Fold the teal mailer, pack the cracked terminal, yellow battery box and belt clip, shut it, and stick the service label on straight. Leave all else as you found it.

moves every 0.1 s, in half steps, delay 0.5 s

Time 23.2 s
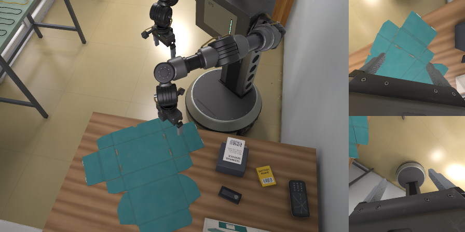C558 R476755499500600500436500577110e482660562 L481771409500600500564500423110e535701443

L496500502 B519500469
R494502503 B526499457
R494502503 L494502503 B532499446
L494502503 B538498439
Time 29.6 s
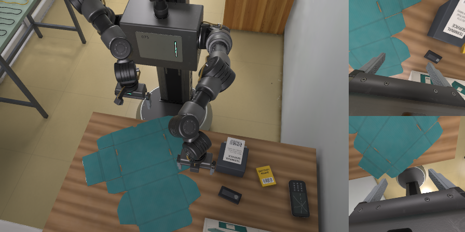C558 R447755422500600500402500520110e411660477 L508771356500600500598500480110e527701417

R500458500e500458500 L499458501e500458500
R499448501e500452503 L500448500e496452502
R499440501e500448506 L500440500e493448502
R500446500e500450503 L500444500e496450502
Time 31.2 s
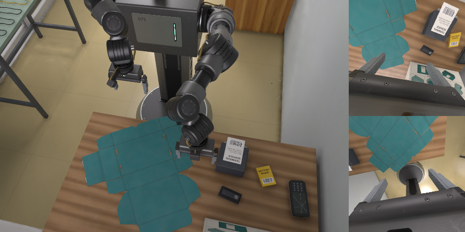C558 R447726422500600500402500520110e411635478 L508742356500600500598500480110e526675417

R500496500 L500496500
hold
hold
hold
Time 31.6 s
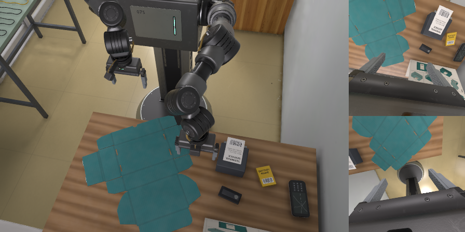C558 R447718422500600500402500520110e411626478 L508734356500600500598500480110e526666417

R500498500500546500460e479510484 L501522517497514497460
R500498500500592500460 L500546533493530496460e581488500
R500500500500618500460 L499560540490538496460e594492501
R500500500500620500460 L498562541490538496460e575502500
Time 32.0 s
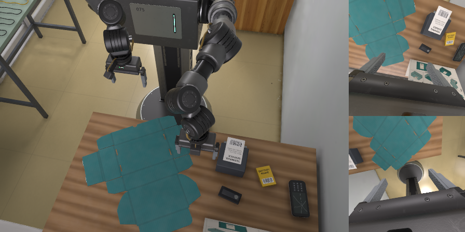C558 R447717422500600500402500520110e411623477 L508733356500600500598500481110e527663417

R501498501500620500460 L496564543490538496460e558510498
R499498501500620500460 L494568543491538495460
R500500500500620500460 L495570541493538493460
R500502500500620500460 L498572541493538493460
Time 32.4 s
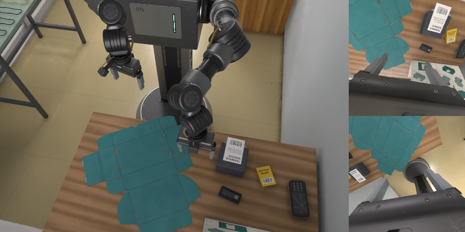C558 R447717422500600500417500555095e408624475 L508739360502600497595497469090e534663416

R500500500500622500470 L498576541493538493500
R500500500500622500500 L498578541493538493500
R500500500500620500500 L498582541494538492500
R500500500500620500500 L498582541494536489500
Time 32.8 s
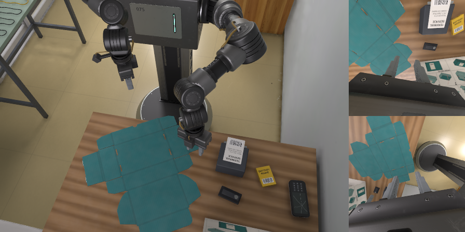C558 R447717422500600500483500599037e404627471 L507752368504599490583491446033e546664416

R500498500500620500500 L498586541494536489500e500562482
R496502499500616500500 L498588541494538489500e499572480
R478524491499590499500 L499592543494538489500e503584481
R458546484496562499500 L498586538494534489500e492576485
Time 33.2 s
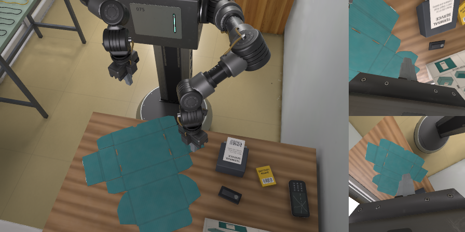C558 R447717422500600500561500579000e400631467 L507767376505598483566484427000e550670414

R442560480494544497500 L497558527495522493500
R439564478493538496500 L496522510
R441566479491538495500 L499502501499502499500
R444568479491538495500e443542486
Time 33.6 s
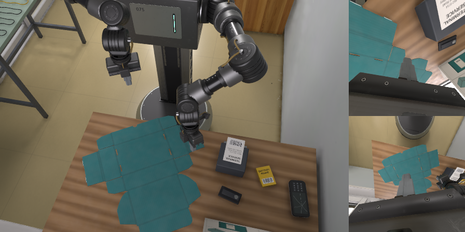C558 R446717422500600500599500513000e397635463 L506784384508597478544476413000e550681411

R444568479493538496500
R442570477494538495500
R441574479493538493500
R441576479494538492500
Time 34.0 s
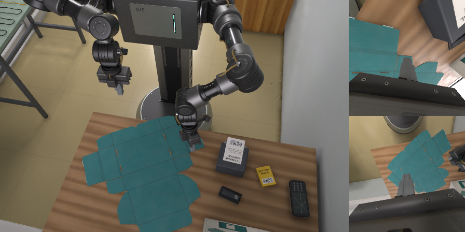C558 R436729418502600495598497482000e387642458 L506794388508596474531473409000e549691409

R441578479494538492500
R442578477494538492500
R442580477494536492500e453560498
R442582477494536492500e457560499
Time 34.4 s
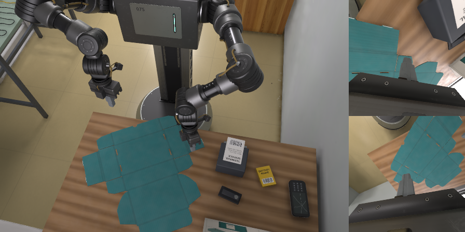C558 R425743413504599490590492457000e376651456 L506794388509596474531472409000e549691409

R442586477494538492500
R441588479492538490500
R441588479494538489500
R442590477494538489500
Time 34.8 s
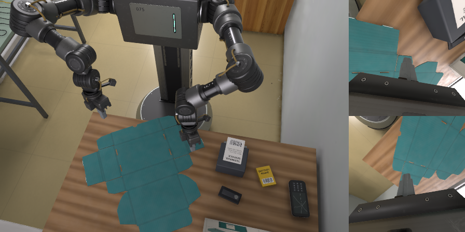C558 R413758409506599485575486436000e365664454 L506794388509596474531472409000e549691409

R442592477494538489500
R445588480495534490500e472566510
R463558488498522493500e482542508
hold
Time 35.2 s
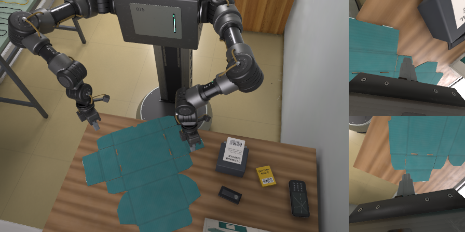C558 R402775405507598479556479420000e356677454 L506794388509596474531472409000e549691409

R499500499497502500500
hold
hold
hold
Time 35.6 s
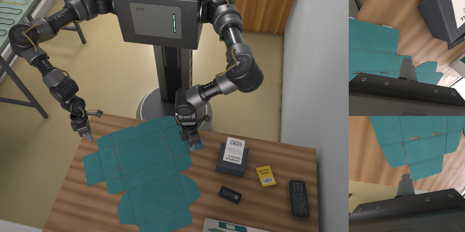C558 R390793401509596475533474409000e349691456 L506794388509596474531472409000e549691409

R503530500 L501528501
R504556501 L504556501
R506572503 L504574501
R503564500 L501566499
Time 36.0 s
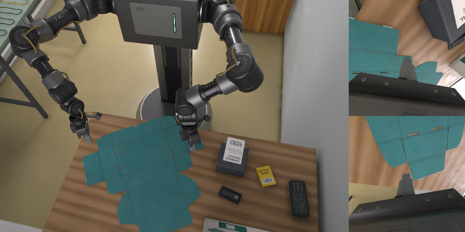C558 R390794400509596474531472409000e348694456 L506794388509596474531472409000e549691409

R501548501e499550501 L501548501e506550500
R499530501e497536503 L500530503e510540501
R500514503
hold
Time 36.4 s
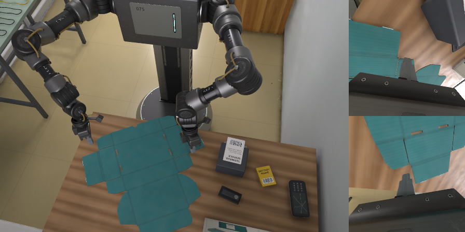C558 R390801400509596474531473409000e348698456 L506801388509596474531472409000e548695408

R501510501
hold
hold
R501506501 L499504501
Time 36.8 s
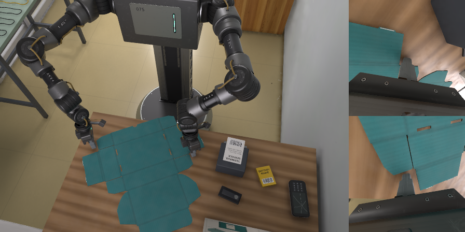C558 R390809400509596473531472409000e349706455 L507809388509596473531472409000e549704408

R503500503 L497500503
R507500504 L489498506
R512500508501500499500 L485498508
R514500518501504499500 L485498502500504500500
R509500529500510500500 L491498492500510500500
R505500545500516500500 L492500485500516500500
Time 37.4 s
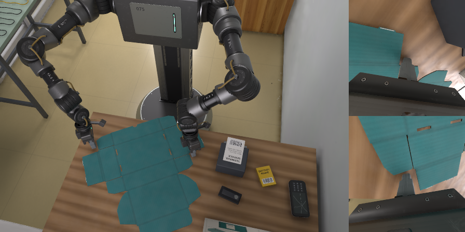C558 R390809400509596473531472409000e349706455 L507809388509596473531472409000e549705408

R506500556500520500500 L490500478501520501500
R507500563500522500500 L489500476500522500500
R510500563500522500500 L486498477499522501500
R510500563501522499500e493500507 L485498478499524501500
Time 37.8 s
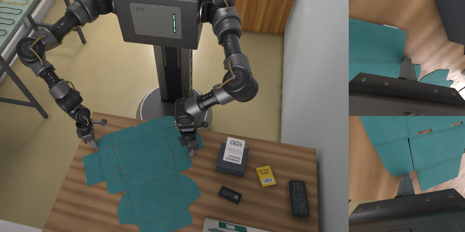C558 R392809402509596474530472409000e349706455 L505809389509596474530472409000e547705408

R512500562501522499500 L483498477500524500500
R514500562500522500500 L482500475500524500500
R516500560500522500500 L479500478500522500500
R519500560500524500500 L478500480500522500500
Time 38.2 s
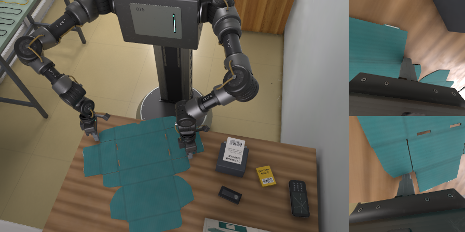C558 R393808412505596473519472406000e346707458 L503809385506596473519473406000e547705408

R520500558500524500500 L476500481500522500500
R521500560501522501500e530504473 L475500480499524501500
R521500557501522501500e535502467 L476500481499522501500
R518500543500518500500e534504474 L480500487500518500500
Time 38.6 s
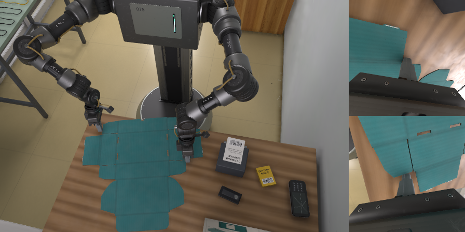C558 R395808424501596472504472404000e345708459 L500808381501596473503472404000e547704408

R513500531500512500500e526502480 L485498489500512500500
R504490517501506499500e512488492 L494488492
R495482509e499478499 L501480490
R494484503e494484503 L504482493
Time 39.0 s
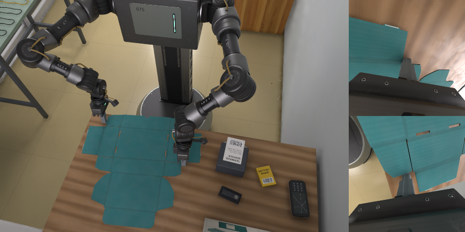C558 R399808436497596472489472405000e348709456 L495808376497596472489472405000e545704408

Re499494504
hold
R500500500
hold
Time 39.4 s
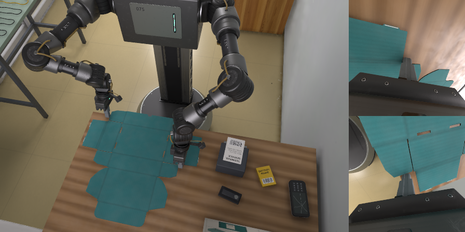C558 R401808442494596473480472406000e353709452 L492808374494596473480472406000e543704408

hold
R505470486500500497500 L492472515499502504500
R513448468501502493500 L480450534497504506500
R525454439502504486500 L462456563495506512500
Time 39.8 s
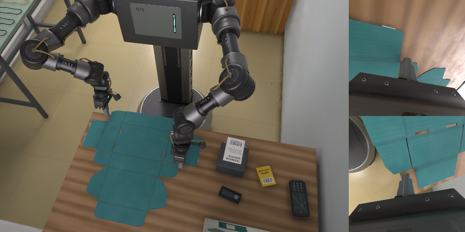C558 R401805443495596473480473406000e353706452 L492805373494596473480472406000e544702408

R534480418505504477500 L446486586494506516500
R539498400504504474500 L438506598491508519500
R539502395504504471500 L436510598491508519500
R541502395504504471500 L437510599494508519500
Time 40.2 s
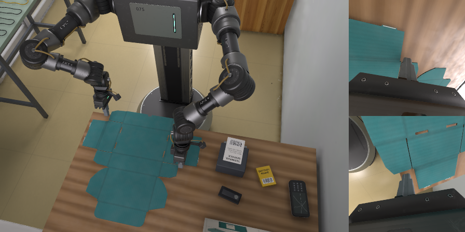C558 R401804442495596473479473406000e352705452 L492804374493596473480472406000e544701408

R543500396503504470500e514518491 L436508601493508520500e464532498
R543500399501504472500 L437508602493508520500e456534498
R542500397503504473500 L437508602491508519500
R541502395503504473500 L437508602491508519500
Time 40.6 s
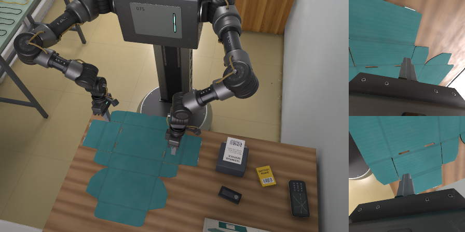C558 R408799425509597476473479406000e349703455 L481800391481593468478464409000e545702408

R541500395503504473500 L437508599491508519500
R542502397503504473500 L436508601493508520500
R540504402503504473500 L437508602493510520500e405548522
R529524426502502480500 L437506602491508519500e384548530
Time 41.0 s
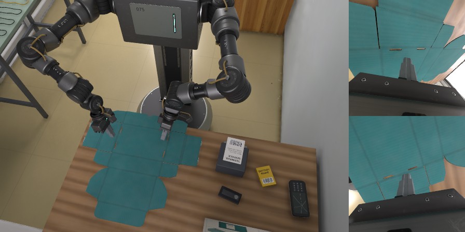C558 R415799407524594478468486406000e352705453 L470801408469588465479458412000e540706408

R516544455501502487500 L443510596492508517500e378546546
R508550483 L453524576495506514500
R503542497 L471546547496504507500e475546518
R501526499 L485550516497502503500e483500507
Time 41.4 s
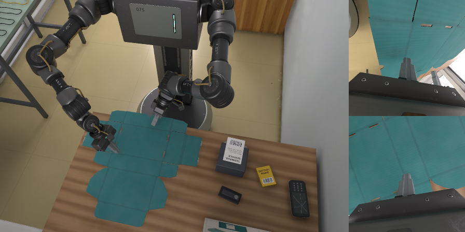C558 R423799387540589480464495407000e361711447 L458803428456582462480450416000e525716409

R501516499 L492542490e470460500
L495516476499500501500e491462492
L496486480e530496484
L499456489e539512487
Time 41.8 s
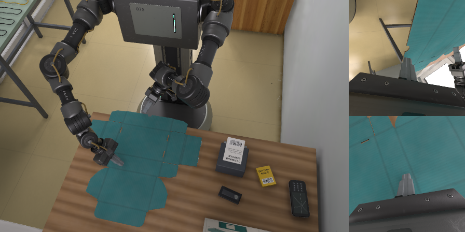C558 R427805376549585481463501407000e371719443 L447805447445574461482444419000e505726416

L500436492e503490494
L496426486e460454502
L492416479500500500500e445420504
R500512503 L491410471e459400501
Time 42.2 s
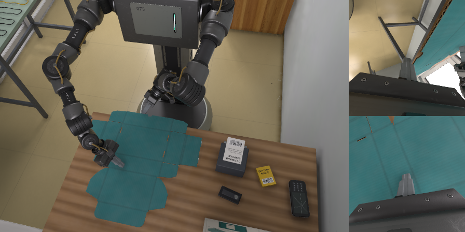C558 R427807376550584480462500407000e371721443 L444813447443572460483442420000e502724417

L492404458
L490406451
L487412440
L485418433
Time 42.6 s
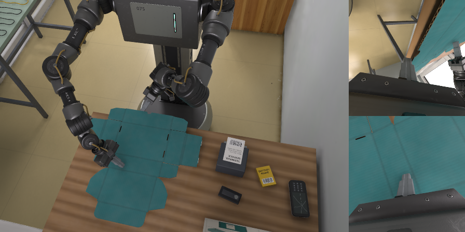C558 R427807376549585480462500407000e371721443 L445802446443572461483443420000e504722416

L485422424
L483428420
L482436416
L482442416e563470493
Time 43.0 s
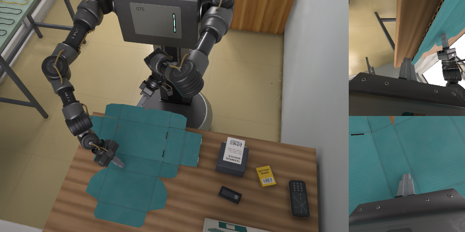C558 R427807376549584479462499407000e371721443 L443784440443572461482443420000e502703414

L488460438
L496482472
L505514521
L511540556
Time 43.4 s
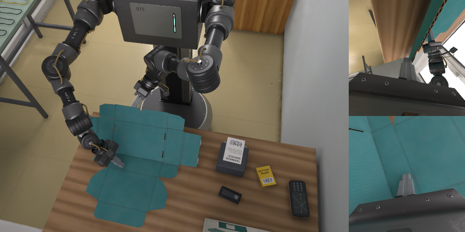C558 R427807376550584479462499407000e371721443 L440769427443573461482443420000e517693410

L515558576
L514566574
L513572569
L513578563e415544520
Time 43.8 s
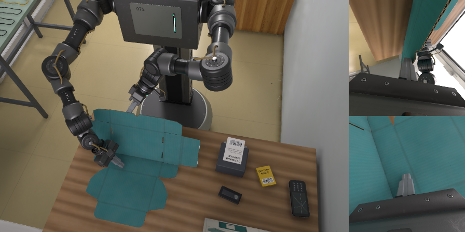C558 R427807376550584479462500407000e371721443 L438761416443573461483443420000e525689409

L513584557
R500508503 L511586550
R500474503 L511590550
R497434503 L511584550
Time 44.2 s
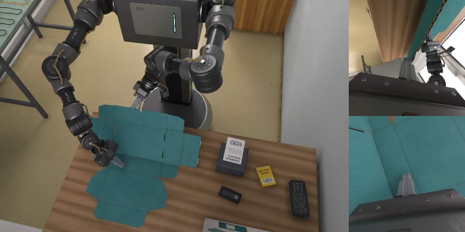C558 R427807376549584479462500407000e371721443 L441770429443572461483443420000e515694411

R476410497497508497500e451444515 L508528539e404496553
R453420495494518492500e433458529 L505464518e408420549
R435452495491524489500 L506436484501500499500e505416491
R432480492492526488500 L510446456506498497500e617470433
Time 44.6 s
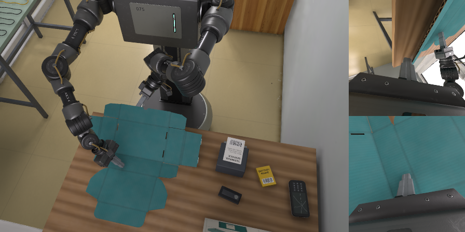C558 R427807376550584479462500407000e371721443 L443786440443572461483443420000e501705415

R433498488494526489500 L518464433510498498500e690514413
R434500484492526488500 L526484418514500496500
R426500490489528488500 L529496411515502498500
R415498493488530486500 L531504404517502496500
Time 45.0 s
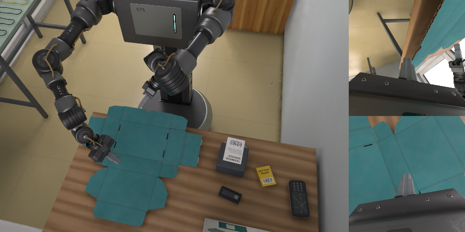C558 R423794375550583476457499410000e363712446 L445793448443572461483443420000e485707423

R410500492489532485500 L533506398517502499500
R413514483491530486500 L531518415506502503500
R424534474491526489500 L527532446488502505500
R449556467494518492500 L518542484472502507500e548576519
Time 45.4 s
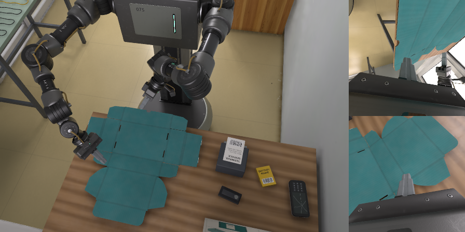C558 R409791373550578462442498419000e351715454 L448786437445576464483448416000e513705411

R470570465 L509542508462500509500e541602529
R492554474 L505538518465500509500e546610539
R498526487499500501500 L505530515472500507500
L505524510476500505500
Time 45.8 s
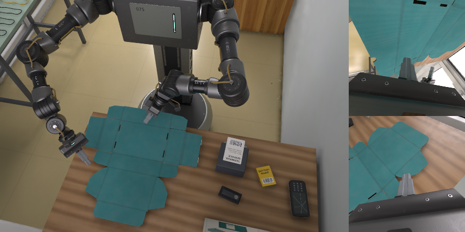C558 R392792371548570447426499433000e341720465 L454787419446579472481456412000e545714409

L502522507479498505500e537604558
L502526507478500507500e522612568
R501500499 L503528503476500505500e508612575
L507530501473498506500e497604575
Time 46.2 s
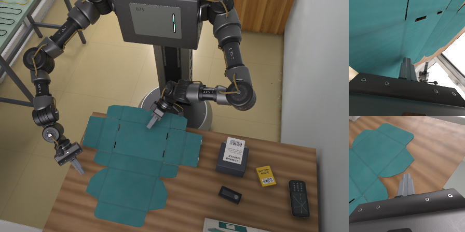C558 R385803365546567442421501438000e346729463 L456796418442569457483438423000e553731413

L507530498476498505500e491582564
L504528498480498504500
L503520497487498502500
hold
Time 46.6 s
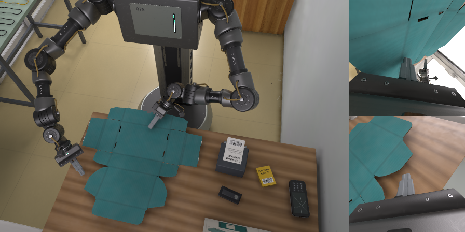C558 R385804365546567441421500439000e346729463 L456801421440561448485428432000e560750424

hold
hold
hold
hold
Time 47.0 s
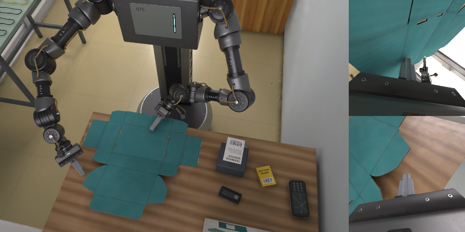C558 R385804365546567441421500439000e346729463 L457806421438551440487418444000e559766435

hold
R500500497
hold
hold
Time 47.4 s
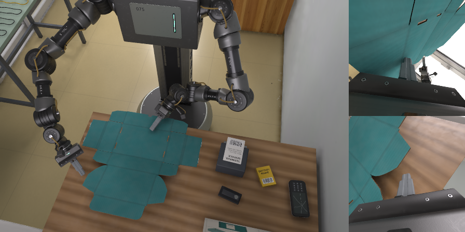C558 R385803365546567441421500439000e346730463 L457807421439550438488417445000e558767436

hold
R513510480
R528514460
R539510451499496499500
R536498460497492497500
R526484480494480495500
R516472501490470491500
R513466512488464486500
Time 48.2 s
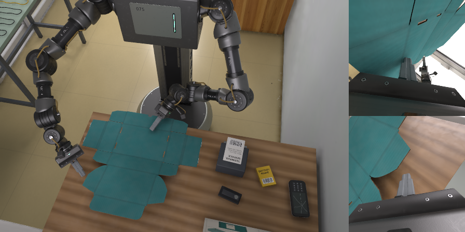C558 R386804363546567441421500438000e347730462 L457807421439550438488417446000e558767436

R515468516488464486500
R517464520486464482500
R517460526485466478500
R519456533486468477500
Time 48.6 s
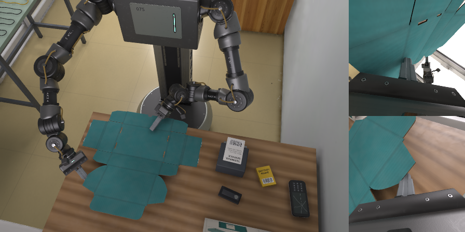C558 R392803357553564444427500431000e357731455 L457807421439550438488417445000e558767437

R518454540489468476500
R520452550492466479500
R521450560495466485500
R523450572498470490500
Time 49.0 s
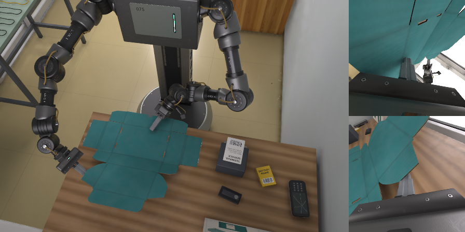C558 R395796360572552454446500416000e358731453 L457807421439550438488417445000e558768437

R524454584500474494500
R526462594500478500500
R528472598500478503500e437452546
R528484601500476506500e450456538
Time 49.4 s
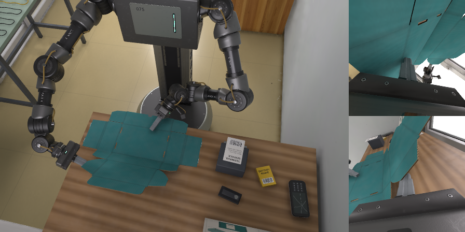C558 R399785371588537471468500405000e355729455 L457807421439550438488417445000e558768437

R529498602502476507500e462464530
R529514599502476513500e473468524
R528528598502476518500e482466514
R524542592502478521500
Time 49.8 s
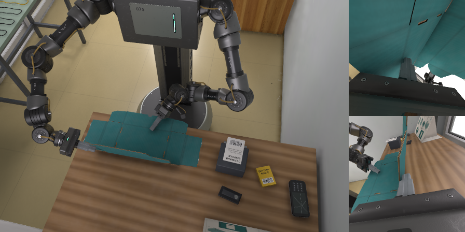C558 R403778385592536483481499402000e346724461 L457807421439550438488417445000e558767437

R521548581501480520500
R513538552499486513500
R504514517500494506500
R493482469501506493500
